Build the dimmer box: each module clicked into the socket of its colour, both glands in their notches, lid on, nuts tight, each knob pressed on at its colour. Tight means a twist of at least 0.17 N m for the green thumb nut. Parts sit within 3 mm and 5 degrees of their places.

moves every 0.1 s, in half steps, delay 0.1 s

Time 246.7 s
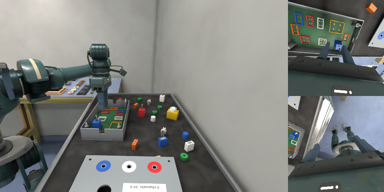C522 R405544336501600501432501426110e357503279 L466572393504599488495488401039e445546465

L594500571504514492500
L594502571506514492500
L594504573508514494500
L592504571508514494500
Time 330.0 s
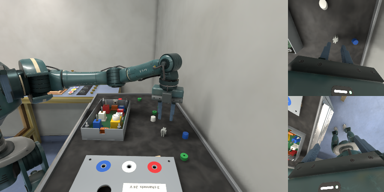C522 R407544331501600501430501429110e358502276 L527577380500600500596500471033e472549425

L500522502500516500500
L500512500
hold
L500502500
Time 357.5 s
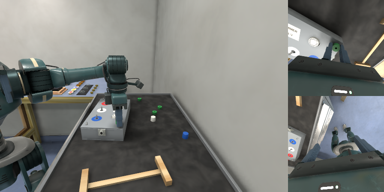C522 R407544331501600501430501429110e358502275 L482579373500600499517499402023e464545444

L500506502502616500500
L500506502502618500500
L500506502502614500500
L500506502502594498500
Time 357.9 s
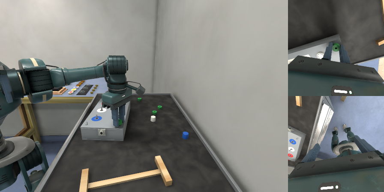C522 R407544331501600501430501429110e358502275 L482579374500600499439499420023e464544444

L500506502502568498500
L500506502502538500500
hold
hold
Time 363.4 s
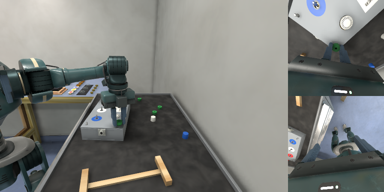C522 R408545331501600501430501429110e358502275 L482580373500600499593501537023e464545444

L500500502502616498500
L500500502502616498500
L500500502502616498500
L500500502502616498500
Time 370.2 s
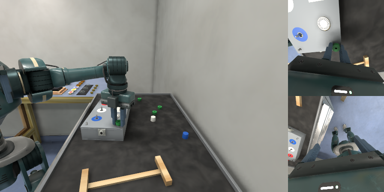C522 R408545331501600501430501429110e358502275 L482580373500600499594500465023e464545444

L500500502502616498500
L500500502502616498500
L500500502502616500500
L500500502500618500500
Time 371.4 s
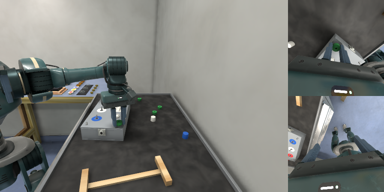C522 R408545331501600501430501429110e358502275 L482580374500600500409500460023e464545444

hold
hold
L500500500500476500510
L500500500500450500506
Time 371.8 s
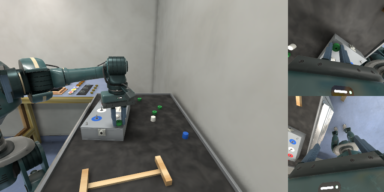C522 R408545331501600501430501429110e358502275 L482580374500600500407500462023e464545444

L500500500500420498500
L500500500500398498500
L500500500500386500500
L500500500500384500500e498494500
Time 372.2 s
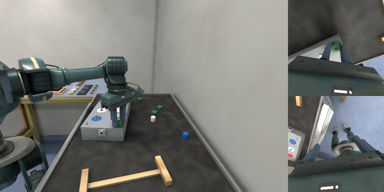C522 R408545331501600501430501429110e358502275 L482580374500600500447500415029e464546444

L500500500500382500500
L500498500498382500500
L500500502498384500500
L502500500498384500500
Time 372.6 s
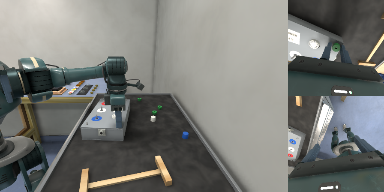C522 R408545331501600501430501429110e358502275 L482580374500600500528500404029e464545444

L500500500500384500500
L500500500500384500500
L500500500500384500500
Re500502500 L500500500498382500500e498494502
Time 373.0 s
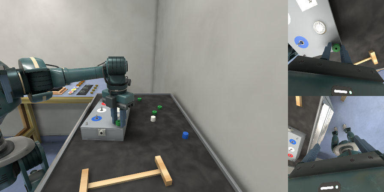C522 R408545331501600501430501429110e358502275 L482580374500600500590500456029e464545444

L500500500498382500500
L500500500500382500500
L500500500500384500500
L500500500500384500500
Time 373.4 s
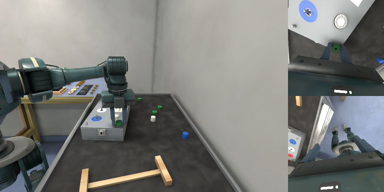C522 R408544331501600501430501429110e358502275 L482580374500600500593500537029e464545444

L500500500498384500500
L500500500500384500500
L500500500500384500500
L500500500500382500500
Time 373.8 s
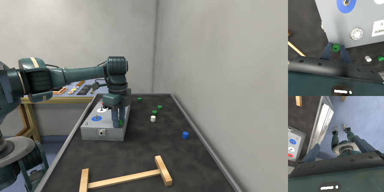C522 R408544331501600501430501429110e358502275 L482580374500600500545500590029e464545444

L500500500500382500500e496494502
L500500500500384500500
L500500500500384498500
L500500500500384500500
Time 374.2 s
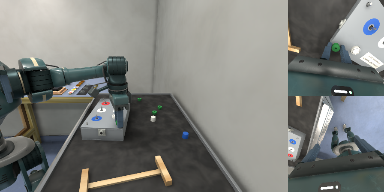C522 R408545331501600501430501429110e358502275 L482580374500600500463500593029e464544444

L500500500498384500500
L500500500498386500500
L500500500500406500500
L500500500500436500483
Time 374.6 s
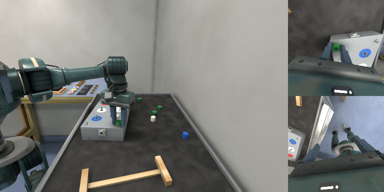C522 R408545331501600501430501429110e358502275 L482580374500600500404500528029e463545444

L500500500500486500500
L500500500500534500500
L500500500500576500500
L500500500500602500500e498496500
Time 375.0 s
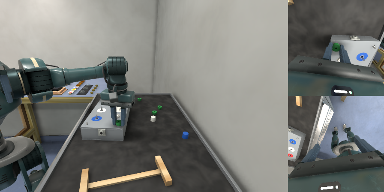C522 R408545331501600501430501429110e358502275 L482580374500600500404500527023e464545444

L500500500502614500500
L498500500502618500500
L498500500502618500500
L498500500502616500500
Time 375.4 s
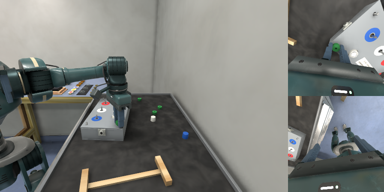C522 R408545331501600501430501429110e358502275 L482580374500600500445501583023e464545444

L498500500502616500500
L498500502502618500500
L498500502502618500500e498496500
L498500502502616500500
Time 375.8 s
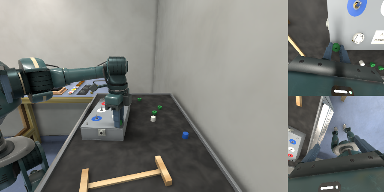C522 R408545331501600501430501429110e358502275 L482580373500600499535501594023e464545444

L498500502502616500500
L498500502502616498500
L498500502502618498500
L498500502502618498500
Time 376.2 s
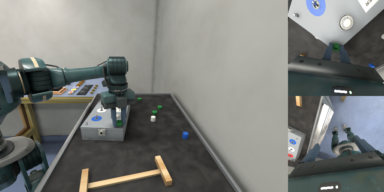C522 R408545331501600501430501429110e358502275 L482580373500600499588501547023e464545444

L500500502502616498500
L500500502502616498500
Re500502500 L500500504502616498500e500494500
L500500504502618498500
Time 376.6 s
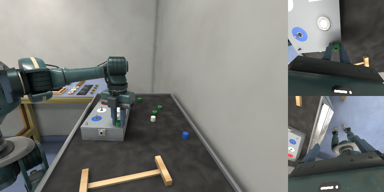C522 R408545331501600501430501429110e358502275 L482580373500600499594500466023e464545444

L500500502502616498500
L500500502502616498500
L500500502502616498500
L500500502502618498500
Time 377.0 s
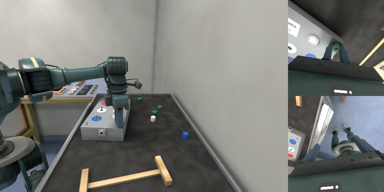C522 R408545331501600501430501429110e358502275 L482580373500600500528500404023e464545444

L500500502502618500500
L500500502502616500500
L500500502502616500500
L500500502502612500500
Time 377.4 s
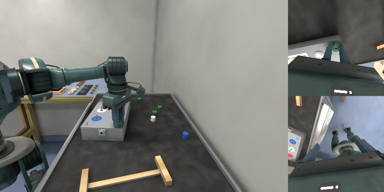C522 R408545331501600501430501429110e358502275 L482581374500600500448500415023e464546444

L500500500502594500500e498496500
L500500500502570498500
L500500500502538498500
hold
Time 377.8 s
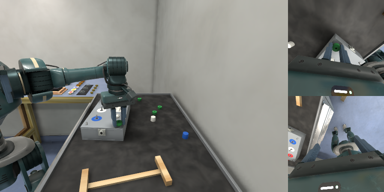C522 R408545331501600501430501429110e358502275 L482581374500600499410500456023e464545444

hold
L500500500500478500510
L500500500500450500506
L500500500500418498500
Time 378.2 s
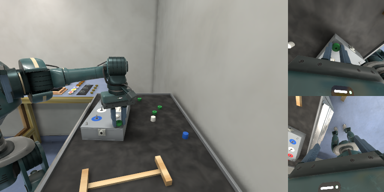C522 R408545331501600501430501429110e358502275 L482581374500600500410499457024e464545444

L500500500502398498500
L500500500500388500500
L500500500498384500500
L500500500498382500500
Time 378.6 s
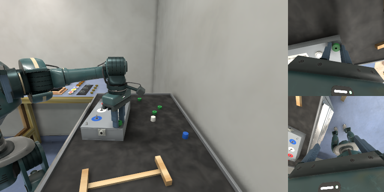C522 R408545331501600501430501429110e358502275 L482581374500600500466500406029e464545444

L500500500500384500500e498494500
L502500500500384500500
L500500500498384500500
L500500500498384500500
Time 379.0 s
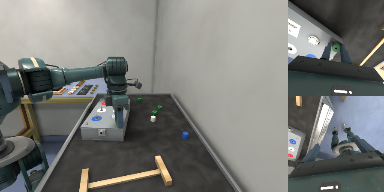C522 R408545331501600501430501429110e358502275 L482581374500600500547500412029e464545444

L500500500500384500500
L500500500500384500500
L500500500500384500500
L500500500498382500500
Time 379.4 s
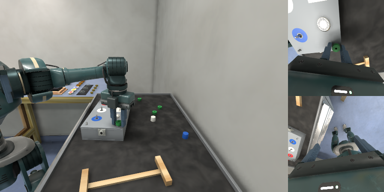C522 R408545331501600501430501429110e358502275 L482581374500600500597500475029e464545444

Re500502500 L500500500498382500500e498494502
L500500500500384500500
L500498500500384500500
L500500500500384500500
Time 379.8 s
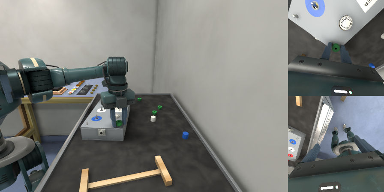C522 R408545331501600501430501429110e358502275 L482580374500600500584500555029e464545444

L500500500500384498500
L500502500500384500500
L500500500498384500500
L500500500498384500500
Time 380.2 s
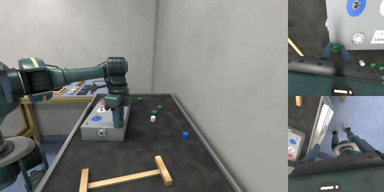C522 R408545331501600501430501429110e358502275 L482581374500600500516500599029e464545444

L500500500500384500500e498494500
L500500500500384500500
L500498500500384500500
L500500500500384500500
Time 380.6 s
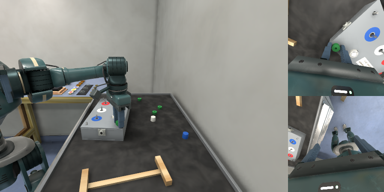C522 R408545331501600501430501429110e358502275 L482580374500600500438500578029e464544444

L500500500500386500500
L500500500500406500500
L500500500500436500483
L500500500500486500500
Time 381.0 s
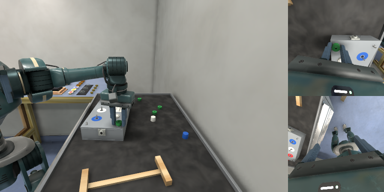C522 R408545331501600501430501429110e358502275 L482580374500600500401500517029e464545444

L500500500500534500500
L500500500500574500500
L500502500500600500500
L500502500500612500500e496496502
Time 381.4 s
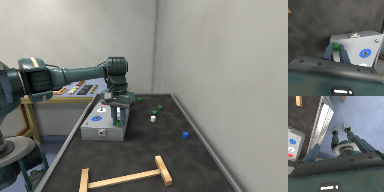C522 R408545331501600501430501429110e358502275 L482581374500600500411500545023e464545444

L500502500500614500500
L498502500502614500500
L498502500502614500500
L498502500502614500500
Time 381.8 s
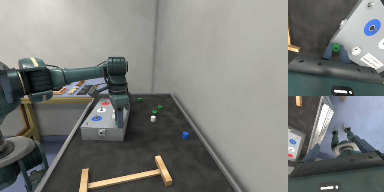C522 R408545331501600501430501429110e358502275 L482581374500600500472500596023e464545444

L498502502502614500500
L498502502502614500500
L498502502502614500500
L498502502502614500500
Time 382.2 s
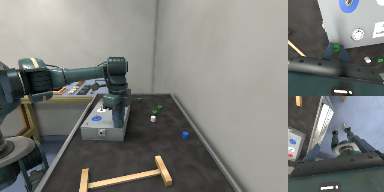C522 R408545331501600501430501429110e358502275 L482581373500600499550501586023e464545444

L498502502502614500500e498496498
L498502502502614500500
L500502502502614498500
L500502502502616498500
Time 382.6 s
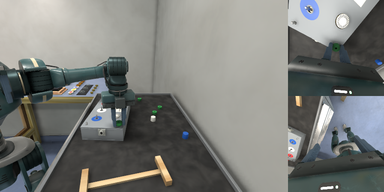C522 R408545331501600501430501429110e358503275 L482581373500600499595501533023e463545444

L500500500500500500500
hold
hold
hold
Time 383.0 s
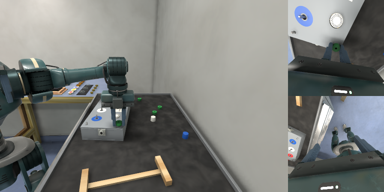C522 R408545331501600501430501429110e358503275 L482581373500600499599500512023e464545444

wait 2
L500500500500504500500
L500500500502508500500
L500500500502512500500
L500500500500514500500
hold
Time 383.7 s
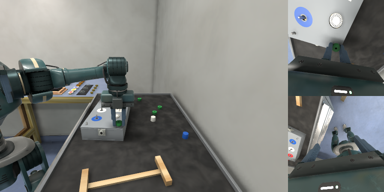C522 R408545331501600501430501429110e358503275 L482581373500600500600500509023e464545444

L500500500500506500500
hold
hold
L500500500500504500510
